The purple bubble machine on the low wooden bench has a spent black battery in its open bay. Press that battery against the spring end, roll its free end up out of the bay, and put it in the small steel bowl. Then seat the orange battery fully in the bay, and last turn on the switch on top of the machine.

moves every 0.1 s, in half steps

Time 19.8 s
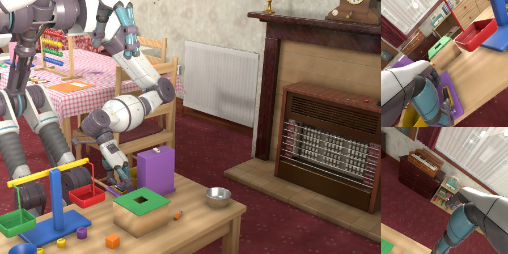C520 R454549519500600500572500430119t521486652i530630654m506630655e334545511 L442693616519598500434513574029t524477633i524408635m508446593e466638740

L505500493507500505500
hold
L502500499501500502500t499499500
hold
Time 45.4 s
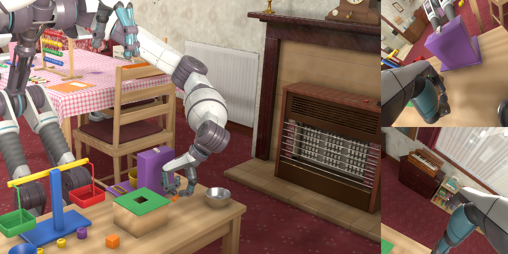C520 R455549519500600500572500430119t521486652i530630654m506630655e334545511 L492679583501599487596496472000t524457633i527430635m509444579e500602683

L463386525e530460543
L462388526e526464541
L459392528501500504500e523466541
L443404538498488504500
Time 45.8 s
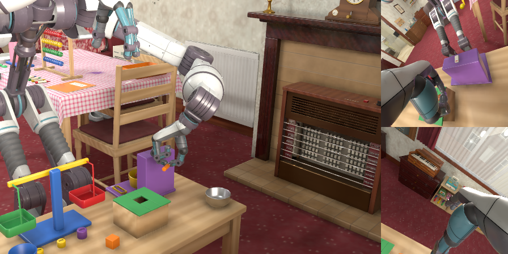C520 R455549519500600500572500430119t521486652i530630654m506630655e334545511 L483656589501599487596496474000t524457633i527430635m509444578e506594693

L428424551497472503500
L411452562496458501500
L402480566493450501500e499498614
L404504565491446502500
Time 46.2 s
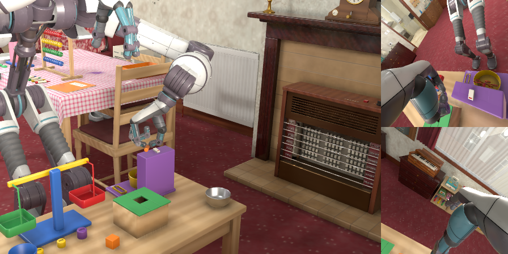C520 R454549519500600500572500430119t521486652i530630654m506630655e334545511 L464647601508598483600493506000t524457633i527430635m509444578e507592713

L410520560490444500500
L419542553490444498500
L425558548492444496500
L432578543492446496500
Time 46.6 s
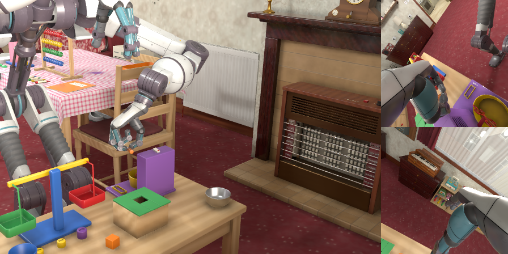C520 R454549519500600500572500430119t521486652i530630654m506630655e334545511 L448657612518597483588492547000t524457633i527430635m509444578e503595733

L438592538492448496500
L448588532492456496500
L459576526495466497500
L476562514496478495500
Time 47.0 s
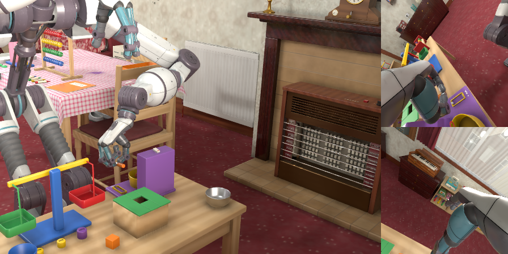C520 R454549519500600500572500430119t521486652i530630654m506630655e334545511 L438675618525596486570492571000t524457633i527430635m509444578e493607743

L489548506497486497500
L498528501
hold
hold
hold
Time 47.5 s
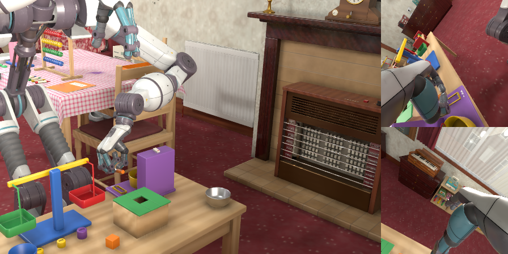C520 R455549519500600500572500430119t521486652i530630654m506630655e334545512 L438679619527595487567492574000t524457633i527430635m509444578e490611745

L499508498508498504500
L499520496519496508500
L499530493527494511500
L501536494533494515500
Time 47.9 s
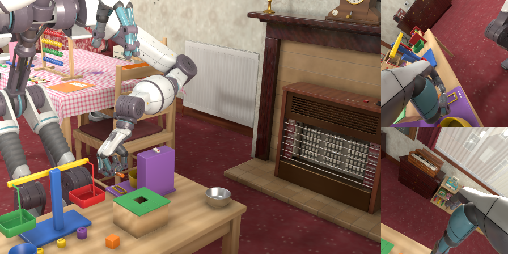C520 R454549519500600500572500430119t521486652i530630654m506630655e334545512 L437684618522598499566486574000t524457633i527430635m509444578e490614739

L501542494531494516500e506514444
L499544496525496515500
L502534496516496510500
L502522499508498507500
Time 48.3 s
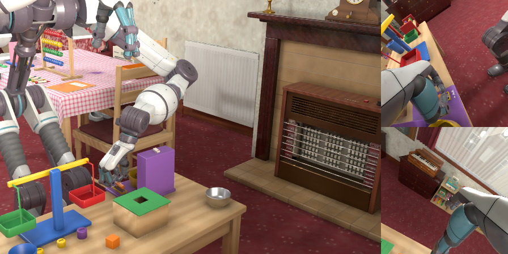C520 R455549519500600500572500430119t521486652i530630654m506630655e334545512 L437692618511598517565480573000t524457633i527430635m509444578e491617730

L500510500
L500502500500500500500
L500500500
hold
hold
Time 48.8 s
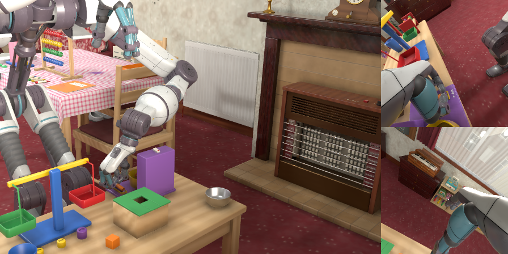C520 R454549519500600500572500430119t521486652i530630654m506630655e334545512 L437694618510598519565479573000t524457633i527430635m509444578e491617729

L503500497
L505500493
L505502493
L505502493
